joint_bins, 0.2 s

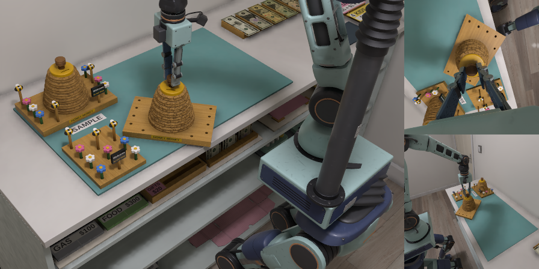R joints -22 16 -3 105 1 58 117, 456 152 188, 1 0 -100, -99 14 -1, 28. Torso joints 313. Base. Camera -430 916 1021, 52 -53 -67, -68 -73 5

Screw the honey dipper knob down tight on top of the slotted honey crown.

130 127 129 127 128 130 121 33 128 128 128 128
